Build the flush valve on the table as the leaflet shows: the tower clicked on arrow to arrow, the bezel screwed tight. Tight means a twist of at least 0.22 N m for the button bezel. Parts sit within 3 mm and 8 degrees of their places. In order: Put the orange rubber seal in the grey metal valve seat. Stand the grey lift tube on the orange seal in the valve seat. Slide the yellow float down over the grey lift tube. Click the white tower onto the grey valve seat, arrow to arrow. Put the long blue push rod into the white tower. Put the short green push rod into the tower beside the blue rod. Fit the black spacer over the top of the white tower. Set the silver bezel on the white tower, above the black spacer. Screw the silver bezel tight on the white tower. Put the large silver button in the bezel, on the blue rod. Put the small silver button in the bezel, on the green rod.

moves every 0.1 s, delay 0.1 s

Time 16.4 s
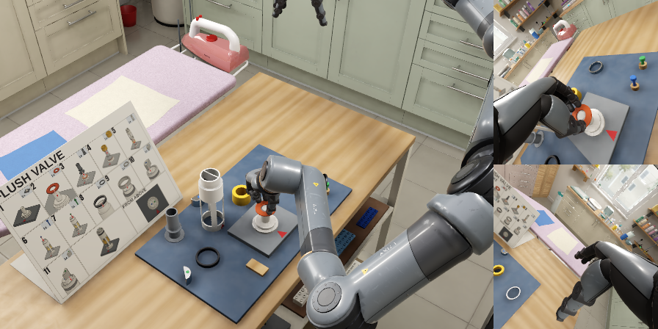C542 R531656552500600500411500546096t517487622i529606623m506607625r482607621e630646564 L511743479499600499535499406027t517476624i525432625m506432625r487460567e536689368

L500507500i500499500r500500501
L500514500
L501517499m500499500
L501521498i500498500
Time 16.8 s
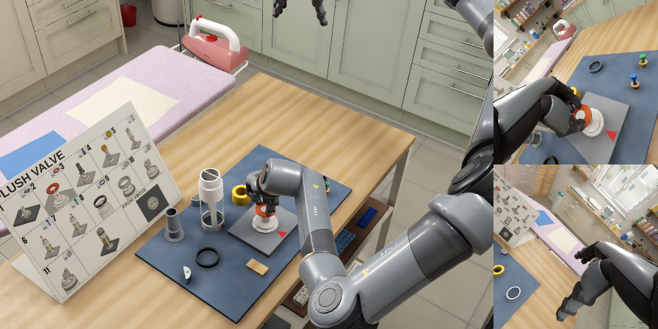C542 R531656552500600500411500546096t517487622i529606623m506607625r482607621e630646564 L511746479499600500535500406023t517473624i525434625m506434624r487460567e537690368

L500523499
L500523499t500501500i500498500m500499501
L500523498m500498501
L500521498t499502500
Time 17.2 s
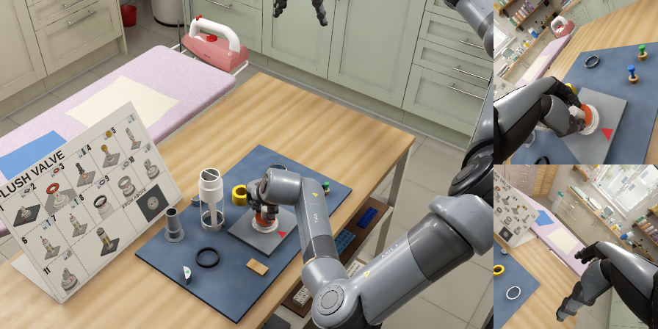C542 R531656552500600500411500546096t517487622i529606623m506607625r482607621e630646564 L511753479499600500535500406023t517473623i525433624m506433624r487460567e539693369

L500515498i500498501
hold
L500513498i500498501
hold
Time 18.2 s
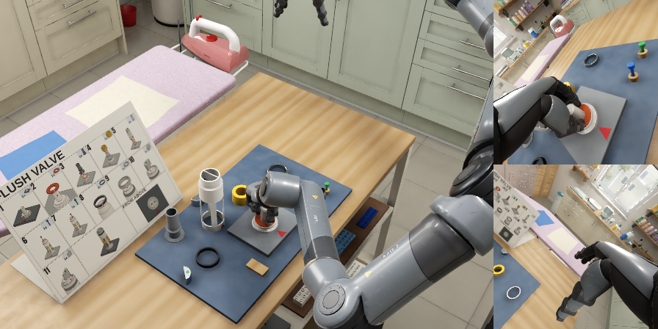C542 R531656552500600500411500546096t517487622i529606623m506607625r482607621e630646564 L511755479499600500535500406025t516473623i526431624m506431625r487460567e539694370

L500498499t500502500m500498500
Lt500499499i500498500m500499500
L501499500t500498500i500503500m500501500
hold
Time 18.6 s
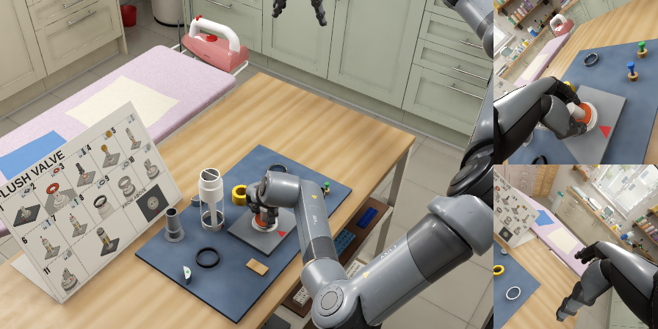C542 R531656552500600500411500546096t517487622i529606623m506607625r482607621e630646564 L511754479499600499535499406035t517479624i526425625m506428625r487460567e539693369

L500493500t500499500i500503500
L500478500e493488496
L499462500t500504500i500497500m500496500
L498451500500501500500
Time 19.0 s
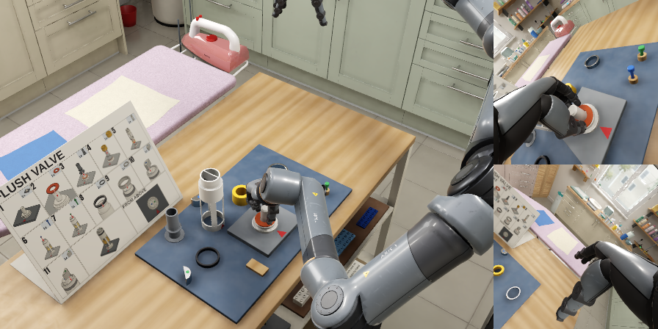C542 R531656552500600500411500546096t517487622i529606623m506607625r482607621e630646564 L511750479499600499535500406032t517477624i526429625m506429625r487460567e538691368

L495447499
L488447498500502499500
L479451498500502499500
L467459497500502500500
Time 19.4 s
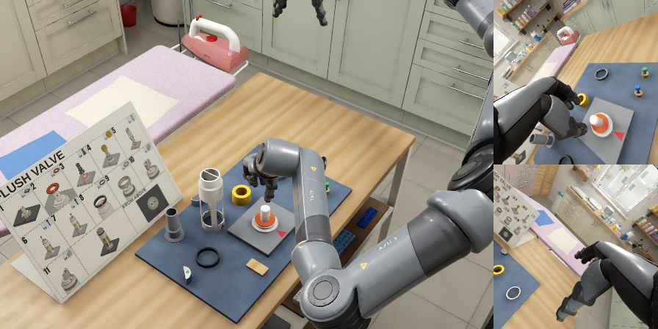C542 R531656552500600500411500546096t517487622i529606623m506607625r482607621e630646564 L508728478499600500534500406039t517481624i526426625m506425625r487460567e532681366

L456470495500502500500
L449483494
L445493494500501500500
L445498494500502500500
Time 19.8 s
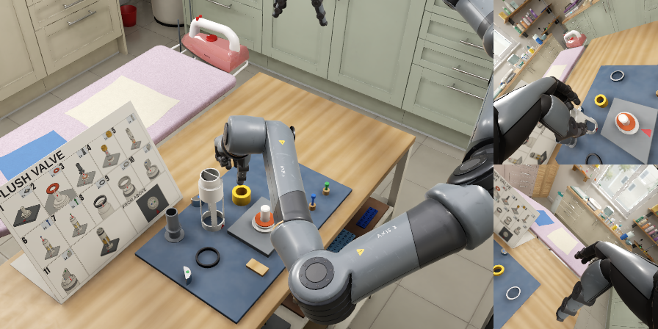C542 R531656552500600500411500546096t517487622i529606623m506607625r482607621e630646564 L490714477500600499531499405039t517481624i526426625m506425625r487460567e527673369

L446503494
L447511494500501501500
L452522495500502501500
L461535496
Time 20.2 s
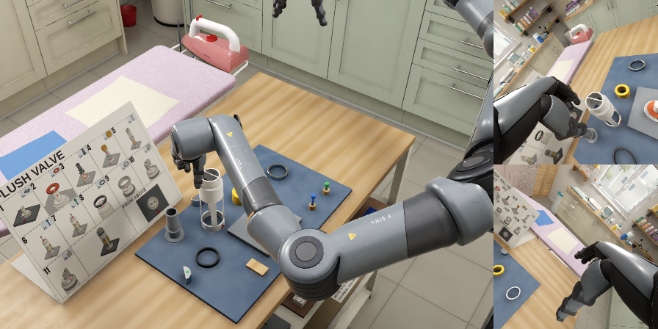C542 R531656552500600500411500546096t517487622i529606623m506607625r482607621e630646564 L466716474500600499529499404039t516481624i526426625m506425625r487460567e523670378

L473544497500501501500
L485544498500501501500
L494535499500501501500
L499519499r500500499
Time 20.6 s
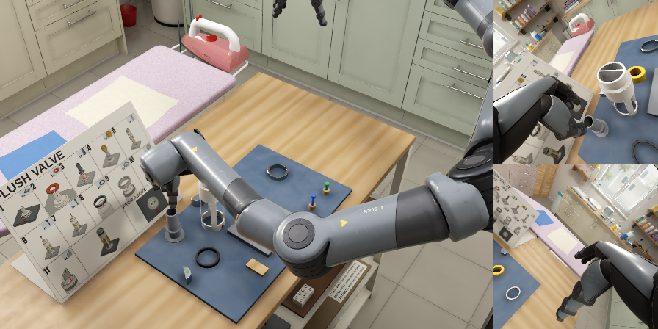C542 R531656552500600500411500546096t517487622i529606623m506607625r482607621e630646564 L453732473500600499527499404039t516481624i526426625m506425625r487460567e523675390

hold
hold
hold
L500508499
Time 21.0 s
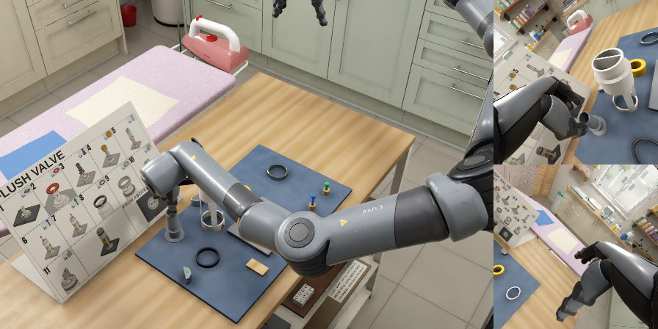C542 R531656552500600500411500546096t517487622i529606623m506607625r482607621e630646564 L453737473499600499526499403040t516482624i526426625m506425625r487460566e524676392

L500515499
L501517500
L500515500e501502504
L500515499
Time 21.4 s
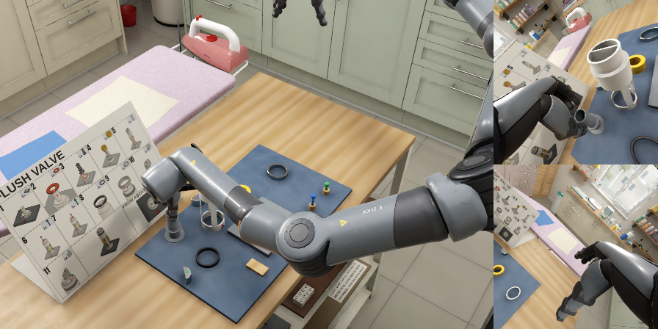C542 R531656552500600500411500546096t517487622i529606623m506607625r482607621e630646564 L453742473499600499526499403040t516482624i526426625m506425625r487460566e524678393

L500512500
L501507500
hold
hold
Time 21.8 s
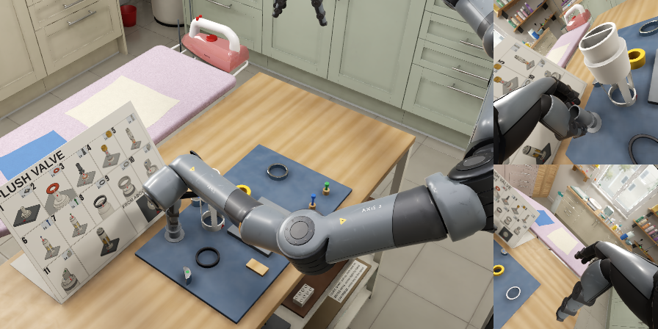C542 R531656552500600500411500546096t517487622i529606623m506607625r482607621e630646564 L453747473499600499526499403040t516482624i526426625m506425625r487460566e525679395

Lt500496500i500505500m500503500
Lt500494500i499507500m500505500
Lt500494500i499507500m500505500
Lt500495500i500505500m500505500
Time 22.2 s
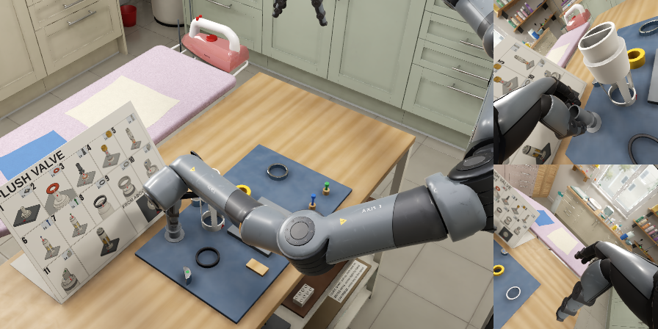C542 R531656552500600500411500546096t517487622i529606623m506607625r482607621e630646564 L453747473499600499526499403031t517477624i526431625m506429625r487460566e525679395

Lt500499500m500501500
Lt501494498i500505498m500503499
Lt501488497i499507498m500505498r500500497
L500500500t501489497m500504498
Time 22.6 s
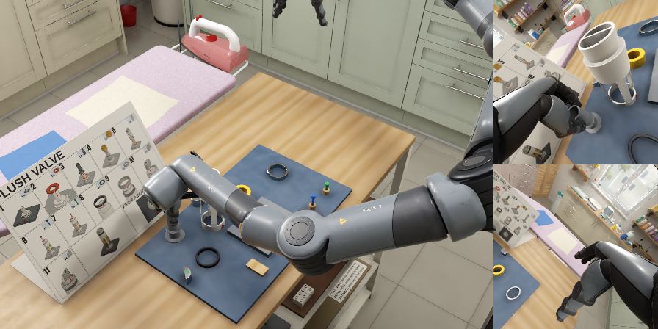C542 R531656552500600500411500546096t517487622i529606623m506607625r482607621e630646564 L453747473499600499526499403024t517474623i525434625m506433624r487460566e525679395

Lt501489497i499507498m500503499r500500497
Lt502488497i499508498m500504499r500500497
Lr500500497
Lr500500497
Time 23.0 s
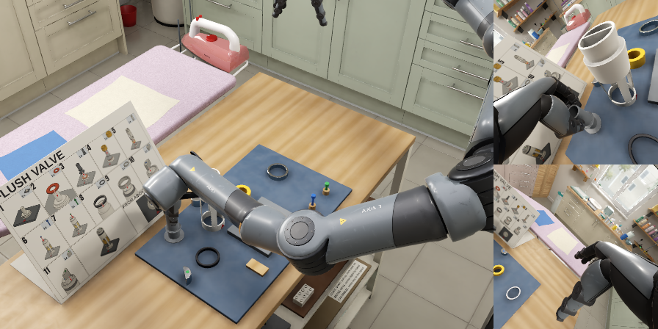C542 R531656552500600500411500546096t517487622i529606623m506607625r482607621e630646564 L453747473499600499526499403022t516473623i525434625m506434624r487460562e525679395

Lr500500497
L500497500
L501483499500496500500r500499498
L503467497500491500500
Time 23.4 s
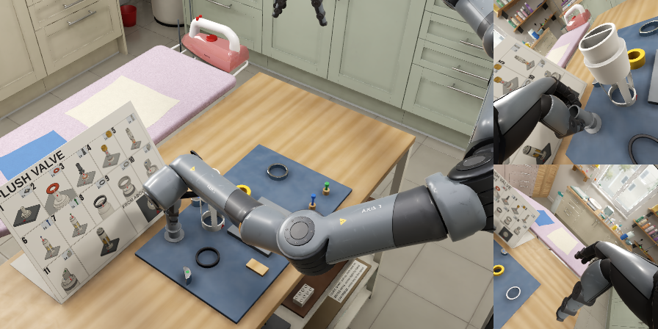C542 R531656552500600500411500546096t517487622i529606623m506607625r482607621e630646564 L453746473499600499527499404022t516473623i525434625m506434624r487460559e525679395

L510457492500487500500t502488497r500499499
L518455487500484500500t502486496i499509497m500505498r500499499
L528460483500483500500t502484496i499510497m500506498r500499499
L537469481500484499500t502483496i499511497r500499499
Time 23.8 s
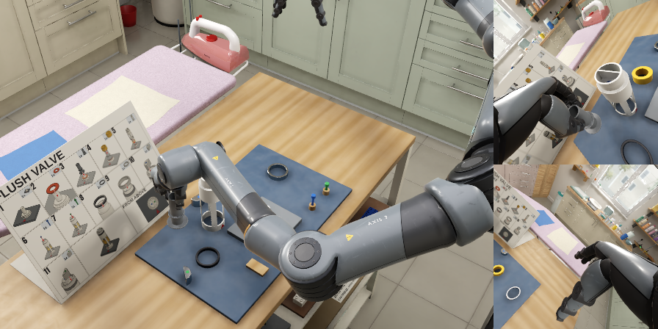C542 R531656552500600500411500546096t517487622i529606623m506607625r482607621e630646564 L458728469499600499546500411022t517473623i525434625m506434624r487458557e525675380

L544480483500484499500
L548489487500484499500t502483495
L551495495500484499500
L552499503500483499500
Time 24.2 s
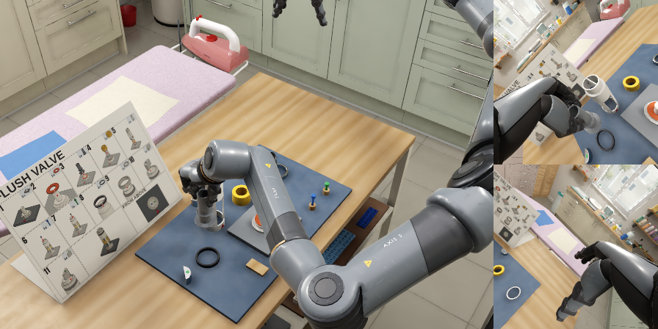C542 R531656552500600500411500546096t517487622i529606623m506607625r482607621e630646564 L478720462499600499566500425022t516472623i525434625m506434624r486457556e531674362

L551501514500483499500
L548503524500483499500
L543505531500484499500e496523532
L538507535500486500500
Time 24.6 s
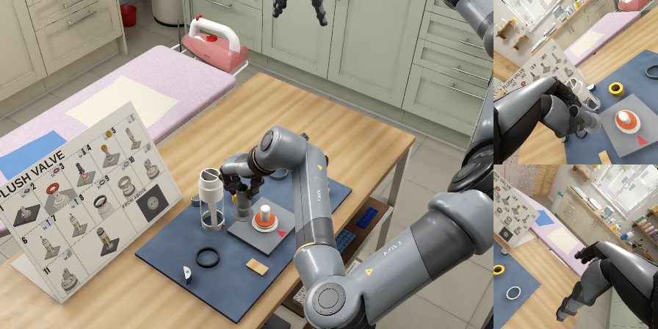C542 R531656552500600500411500546096t517487622i529606623m506607625r482607621e630646564 L499720468499600500583501445022t516472623i525434625m506434624r486457556e534682363

L529512530499488500500
L519514522499491499500
L509510511
L503503503500499500500
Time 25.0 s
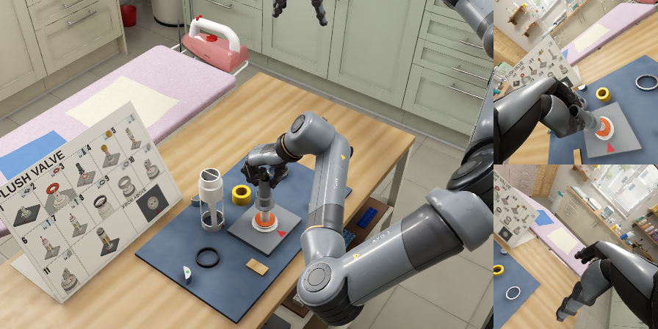C542 R531656552500600500411500546096t517487622i529606623m506607625r482607621e630646564 L510725480500600500591500458022t516472623i525434625m506434624r486457556e533690378

L500500499t502490498i499508498m500504499
hold
hold
hold
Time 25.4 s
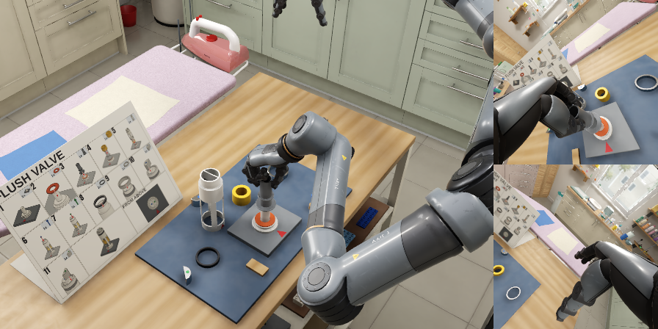C542 R531656552500600500411500546096t517487622i529606623m506607625r482607621e630646564 L510725480499600500591501459022t516473623i525434625m506434624r486457556e534691379

L500505499501500500500
L500509498t502490497i499507498m500503498
L500510498t502491498m500503499
L500510499i500506498
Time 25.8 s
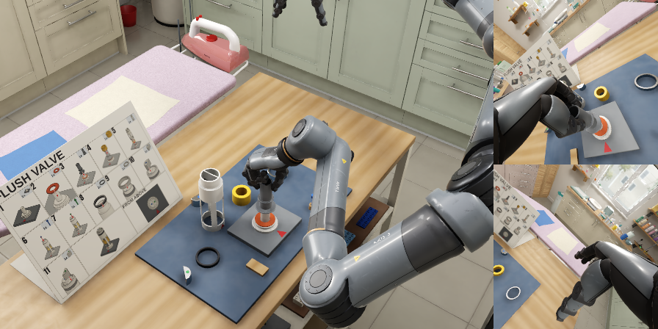C542 R531656552500600500411500546096t517487622i529606623m506607625r482607621e630646564 L510728480499600501591501459023t517473623i525434625m506434624r486457556e534692378

L501514500t501489497i499507498m500503499
L501518501t501488497
L500520501t501487497i499509498m500505498
L500519500e503502499
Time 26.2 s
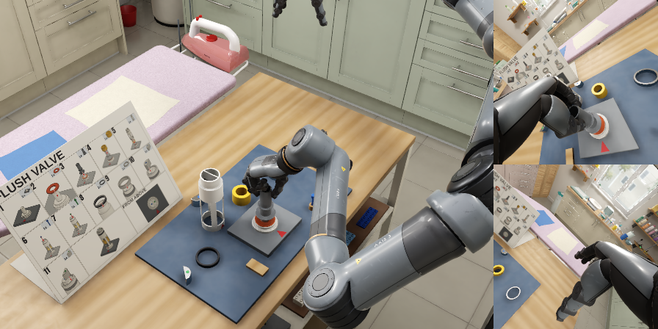C542 R531656552500600500411500546096t517487622i529606623m506607625r482607621e630646564 L511734480499600500591501459022t517473623i525434625m506434624r486457556e536693378

L500511499
L500503499
hold
hold
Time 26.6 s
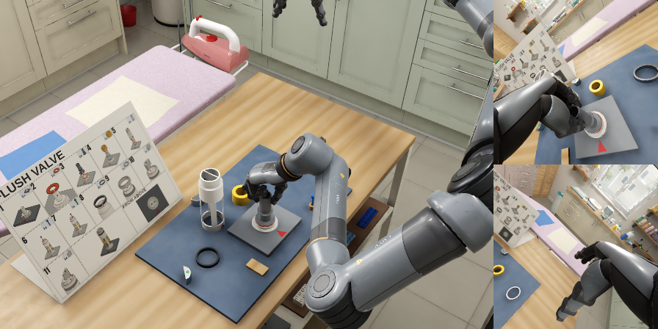C542 R531656552500600500411500546096t517487622i529606623m506607625r482607621e630646564 L511738480499600501591501459022t516473623i525435625m506434623r486457556e537694377

Lt501490498i499506498m500504499
Lt501497500i500502500m500501500
Lt500501500i500499500m500499500
Lt500501500i500499500m500498500
Lt500501500i500498500m500498500
Lt500502500i500498500m500497500
Lt500506500i501493500m500494500r500501502
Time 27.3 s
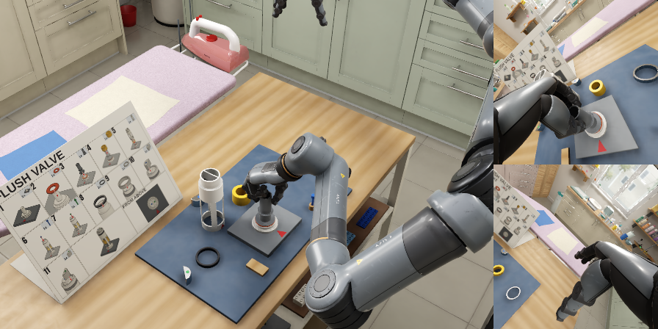C542 R531656552500600500411500546096t517487622i529606623m506607625r482607621e630646564 L511738480499600501591501459026t516475624i525433625m506432624r486457556e537694377

Lt500505500r500501505
Lm500497501r500501505
Lr500501506
Lr500501505
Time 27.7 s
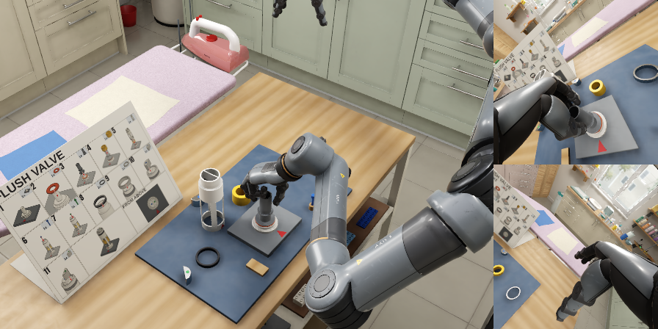C542 R531656552500600500411500546096t517487622i529606623m506607625r482607621e630646564 L511738480499600501591501459037t516480624i526426625m506427624r487459561e537694377

Lr500501504
hold
Lr500500501
hold
L500498500
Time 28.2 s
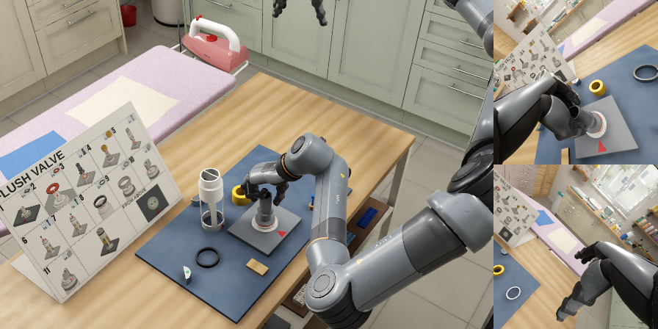C542 R531656552500600500411500546096t517487622i529606623m506607625r482607621e630646564 L511738480499600501591501459038t516481624i526426625m506426625r487460566e537694377

L500486500m500499500
L499474502500499500500t501502500i500498500m500497500
L492472514500493500500t501508500i501492500m500492500
L484477527500486500500t500510500i501490500m500490500
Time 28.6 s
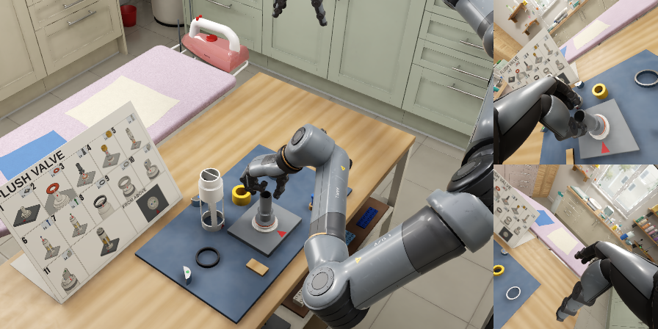C542 R531656552500600500411500546096t517487622i529606623m506607625r482607621e630646564 L510731480499600501592501461041t517482624i526425625m506424625r487460566e536693378

L477487536500483500500t500508500m500492500
L476499539499483500500
L478514536499483500500e500496551
L481527530500483500500e506498545
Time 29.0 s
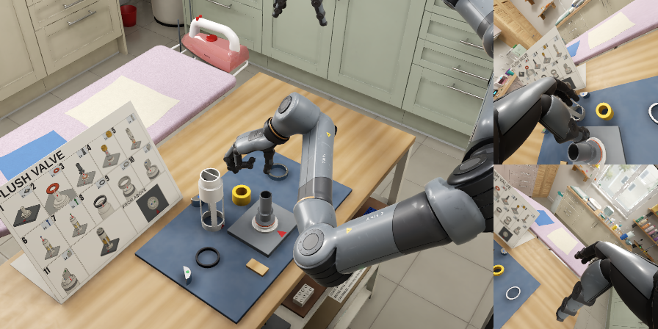C542 R531656552500600500411500546096t517487622i529606623m506607625r482607621e630646564 L500728496500600500599500484059t517491624i527416625m506415625r487460566e533692398

L487538520501482501500e512503537
L492543512500483501500e515506530
L496542506500485501500e515507523
L498534502500488501500
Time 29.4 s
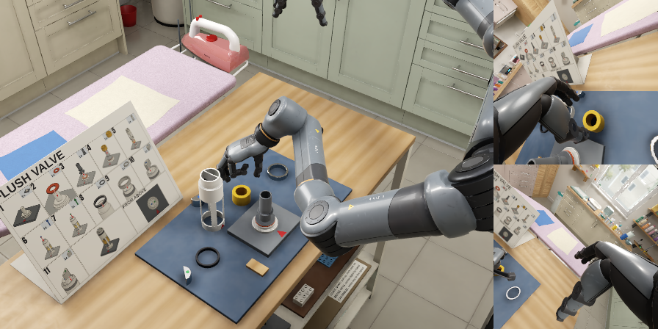C542 R531656552500600500411500546096t517487622i529606623m506607625r482607621e630646564 L495744504499600499599501510059t517491624i527416625m506415625r487460566e538693416

L500519500
L500506499501498500500
hold
hold
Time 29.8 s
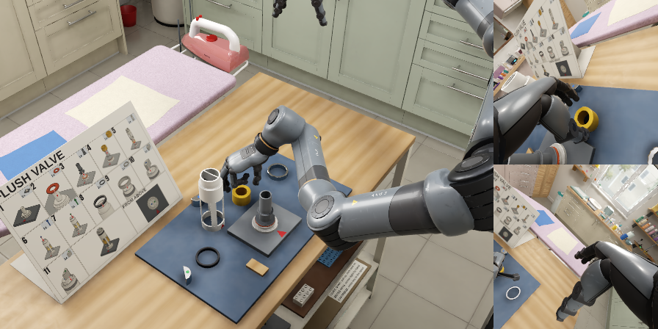C542 R531656552500600500411500546096t517487622i529606623m506607625r482607621e630646564 L495751505499600500598501519059t517491624i527416625m506415625r487460566e541694420

L500510499
L500519500
L501521500
L500518499500500501500
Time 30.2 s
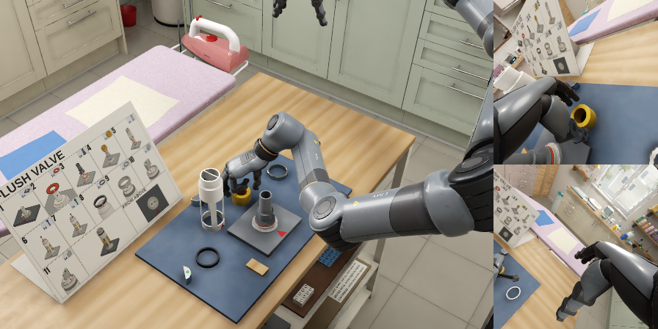C542 R531656552500600500411500546096t517487622i529606623m506607625r482607621e630646564 L495756505499600500598501519059t517491624i527416625m506415625r487460566e542695421

L500510499
L500502500500500500500
hold
Lt500496500i500502500m500503500
L500500500t500494500i500504500m500505500
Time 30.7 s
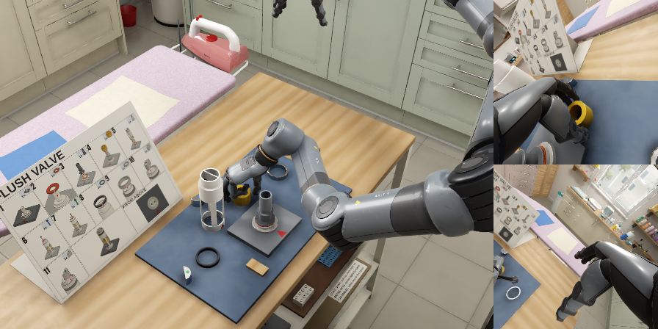C542 R531656552500600500411500546096t517487622i529606623m506607625r482607621e630646564 L495759504499600500598501519059t517491624i527416625m506415625r487460566e544696422

L500500500m500505500
Lt500496500i500504500m500505500
Lt500496500i500505500m500505500
Lt500499500i500501500m500501500
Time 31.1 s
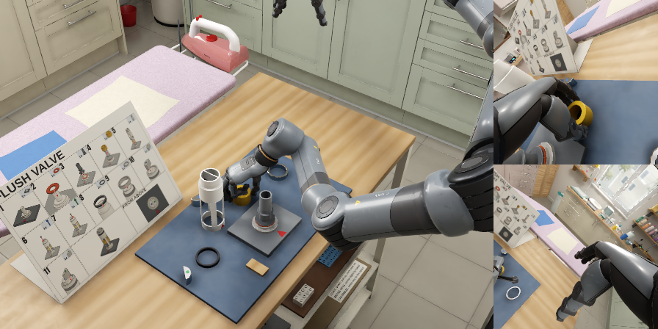C542 R531656552500600500411500546096t517487622i529606623m506607625r482607621e630646564 L495760504499600500598501519049t517485624i527420625m506421625r487460566e544696422

Lt500495499i500503499m500503499r500500499
Lt501490498i500505499m500505498r500500497
Lt501487498i500506499m500506498
Lr500500497
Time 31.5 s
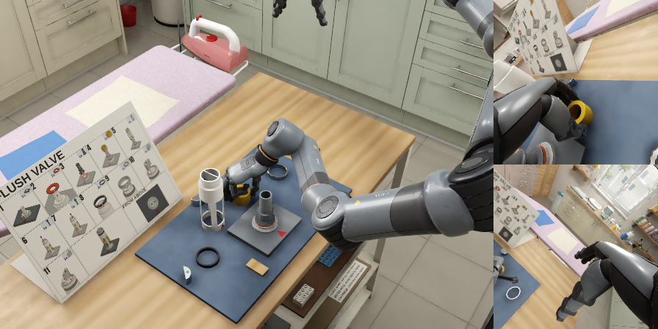C542 R531656552500600500411500546096t517487622i529606623m506607625r482607621e630646564 L495760504499600500598501519043t517483623i526422624m506423624r487460565e544696422

Li499507499m500506499r500500497
Lt501488498r500500497
Lr500500497
L500497500500501500500m500506499r500500497
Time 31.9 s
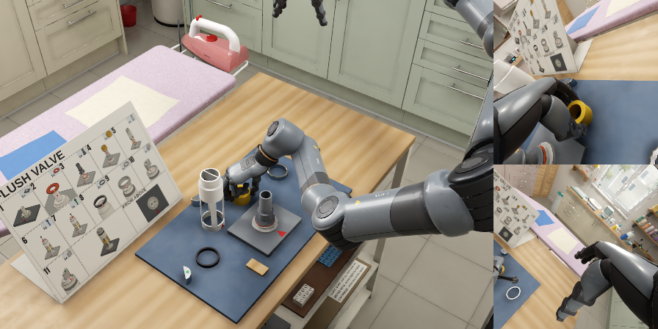C542 R531656552500600500411500546096t517487622i529606623m506607625r482607621e630646564 L495759504499600500598501519042t517482623i526423624m506424624r487460561e544696422

L500482500500507500500
L501466499500514500500
L501454497500520500500r500499499e479490471
L502449494500523500500e477486468
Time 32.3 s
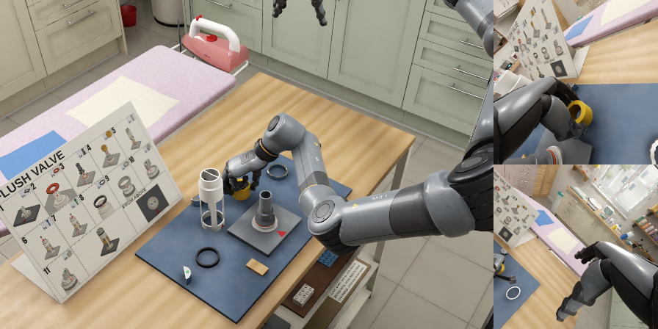C542 R531656552500600500411500546096t517487622i529606623m506607625r482607621e630646564 L495752505499600500600501508042t517482623i526423624m506424624r487460558e541696417

L505448491500525500500e479486466
L509450488500526500500t500489499r500499499e482486464
L514457479500526499500
L519466470500525499500
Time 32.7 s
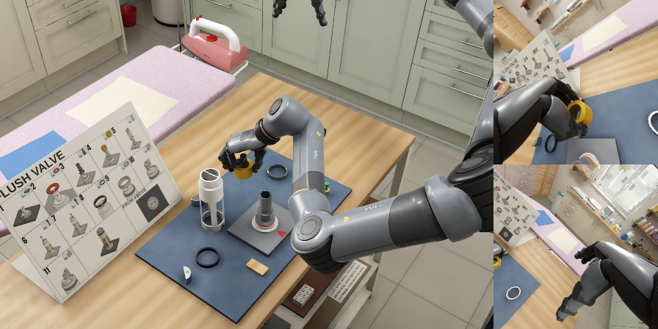C542 R531656552500600500411500546096t517487622i529606623m506607625r482607621e630646564 L497730501498600500596502472042t517482623i526423624m506424624r487458557e531690402

L524482461499525499500t501490499i500505500m500505499r500499499
L526498458499525499500t501492499i500504500m500503499
L522512466500521499500t501494499i500503500m500503500e508493451
L515518478500516499500t501496500i500502500m500502500r500500501
